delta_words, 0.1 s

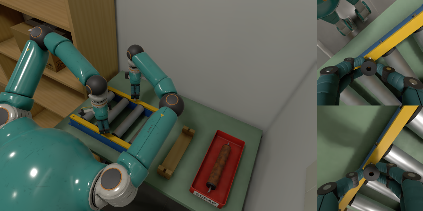R -56 749 806, -1 100 -1, 11 -1 -99, 18, tips 0 -18 144, 12 18 146, -12 18 146. L -173 749 586, 0 100 1, -32 -1 95, 19, tips 0 18 144, 12 -17 146, -12 -19 146. Base. Camera 861, 6 71 70, 100 -9 0

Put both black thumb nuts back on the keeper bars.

R right 1 down 6 away 1 close 15t500524488i500480492m500480492 L left 1 down 6 near 1 tipaway 0 close 15t500475488i500521492m500520492
